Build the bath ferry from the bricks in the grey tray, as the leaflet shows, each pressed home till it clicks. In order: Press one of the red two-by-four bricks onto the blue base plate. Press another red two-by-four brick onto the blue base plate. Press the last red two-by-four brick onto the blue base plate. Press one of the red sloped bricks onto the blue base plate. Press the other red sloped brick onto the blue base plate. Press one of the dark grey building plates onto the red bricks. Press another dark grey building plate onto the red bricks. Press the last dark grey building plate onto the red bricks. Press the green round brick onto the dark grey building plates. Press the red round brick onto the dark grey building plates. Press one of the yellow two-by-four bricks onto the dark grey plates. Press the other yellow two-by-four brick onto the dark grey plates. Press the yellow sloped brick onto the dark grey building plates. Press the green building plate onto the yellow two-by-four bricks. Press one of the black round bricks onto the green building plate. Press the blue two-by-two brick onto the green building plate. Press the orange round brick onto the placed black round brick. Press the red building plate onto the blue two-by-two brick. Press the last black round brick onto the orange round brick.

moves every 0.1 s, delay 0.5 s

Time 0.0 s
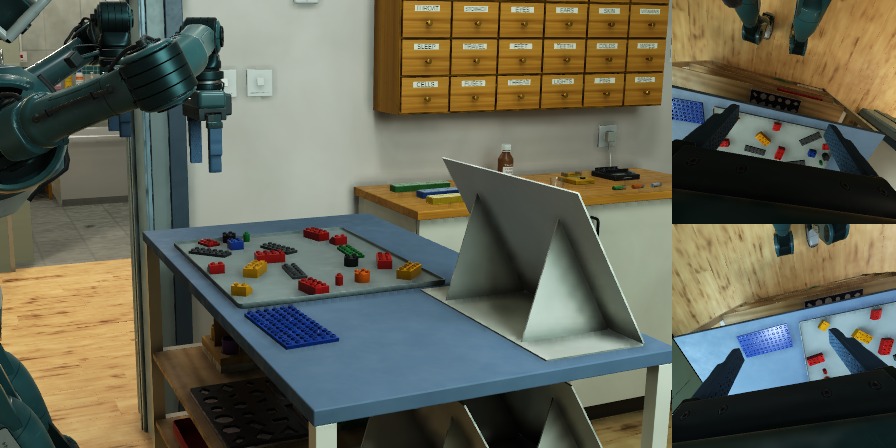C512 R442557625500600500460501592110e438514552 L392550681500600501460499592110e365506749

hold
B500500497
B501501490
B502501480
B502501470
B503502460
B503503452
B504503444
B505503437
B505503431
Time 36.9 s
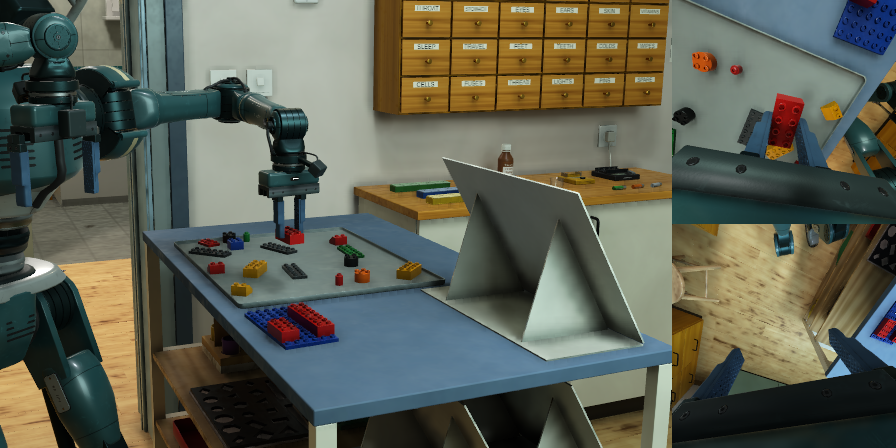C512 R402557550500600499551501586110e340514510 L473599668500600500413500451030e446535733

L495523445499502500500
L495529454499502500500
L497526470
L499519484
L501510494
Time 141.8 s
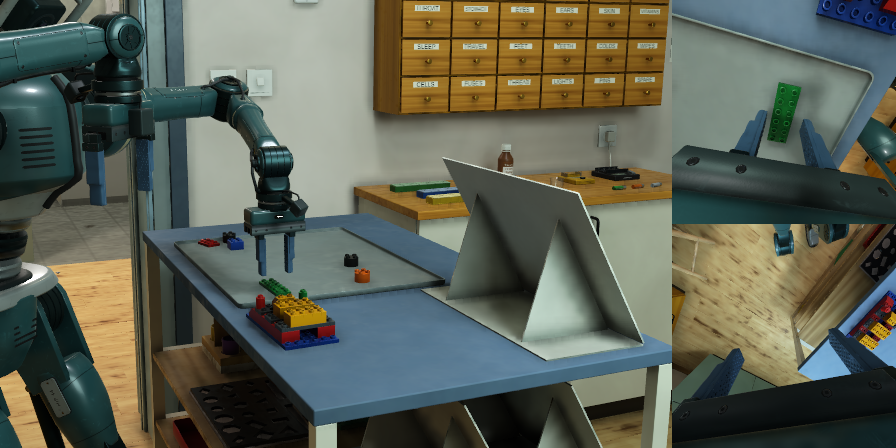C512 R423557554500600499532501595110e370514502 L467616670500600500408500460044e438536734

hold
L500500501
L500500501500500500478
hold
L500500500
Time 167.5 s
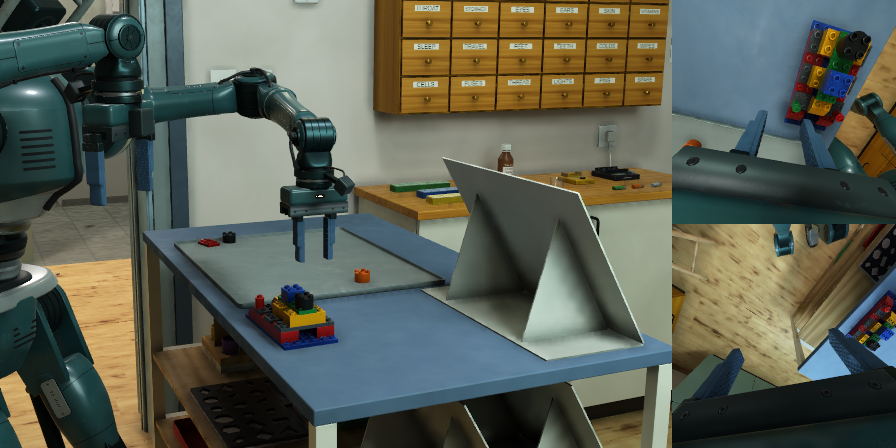C512 R423557554500600499532501595110e370514502 L490599637500600500410500457043e456530702

L523524553500498499500
L520527547
L515523533
L509516520500499500500
L504509509
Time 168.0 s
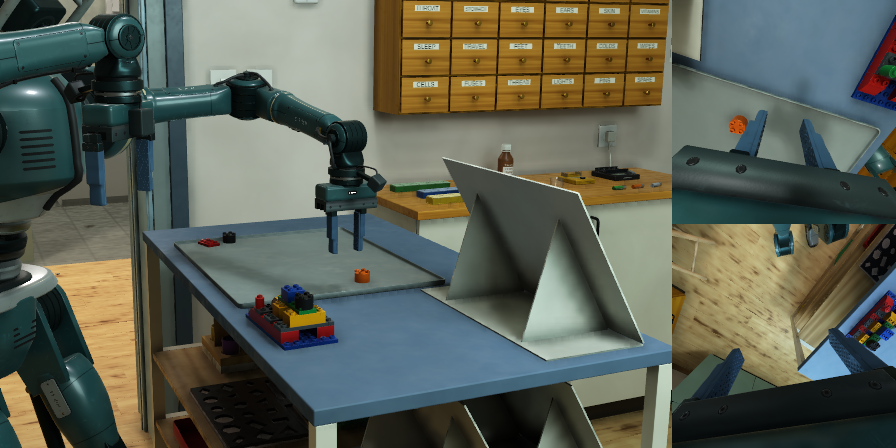C512 R423557554500600499532501595110e370514502 L504606670499600500412499453043e450534717

hold
hold
hold
hold
L499507502
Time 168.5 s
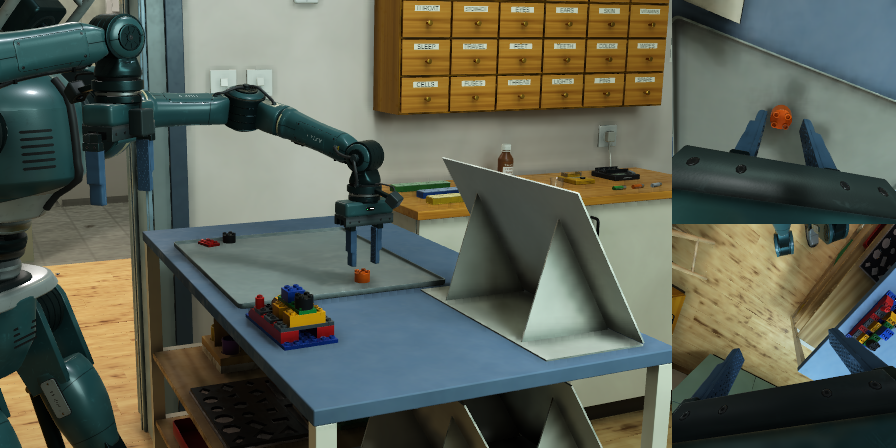C512 R423557554500600499532501595110e370514502 L511616686500600499413499451043e449540720

L497514505
L498516505
L499513502
L500507499
L500502499
L500500500
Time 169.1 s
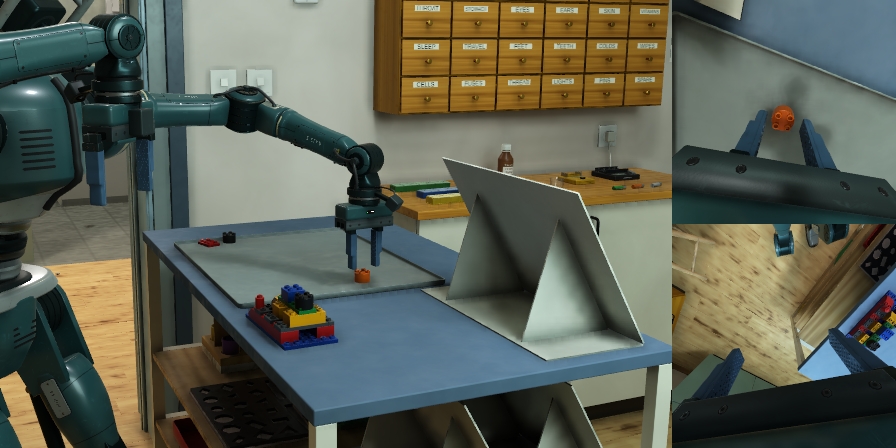C512 R423557554500600499532501595110e370514502 L511619687500600500413500451043e448541720

L500500500500500500478
hold
L500500500
hold
hold
hold
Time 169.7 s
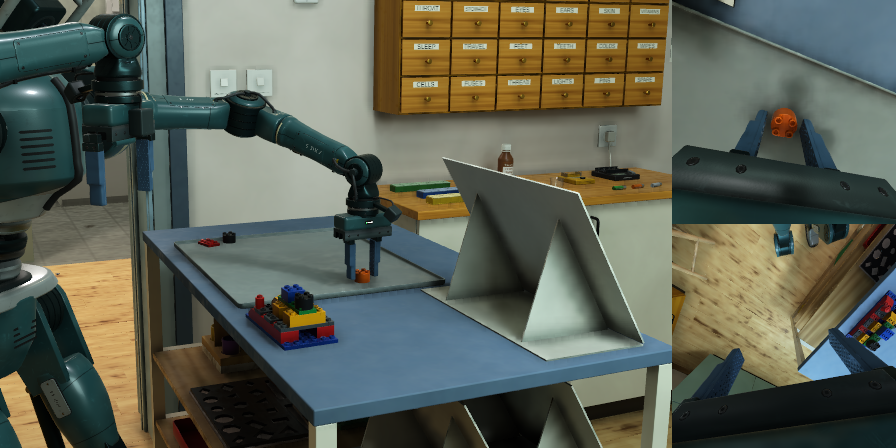C512 R423557554500600499532501595110e370514502 L510623687500600500413500451043e448542720

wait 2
L499491499
L498482495e500488502
L495479483
L491481469501501500500
L487480456501502500500
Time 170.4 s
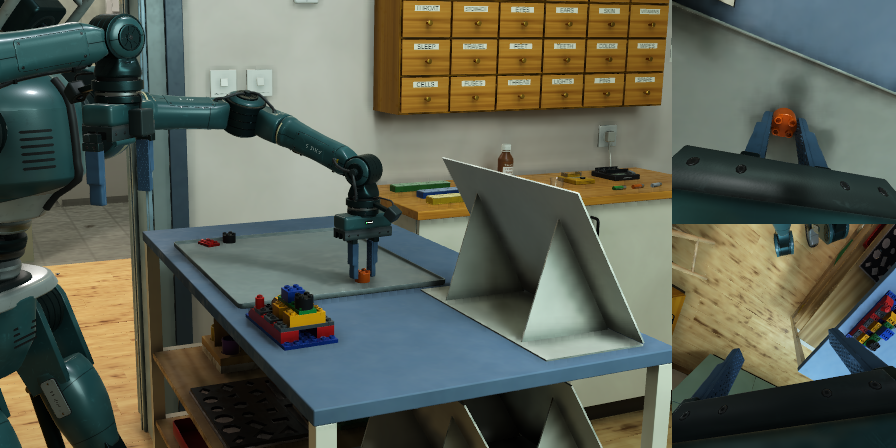C512 R423557554500600499532501595110e370514502 L510623687500600500413500451030e448542720

L484478448500502500500
L482479444
L483483443500502501500
L482486443500502501500
L482487442499502500500
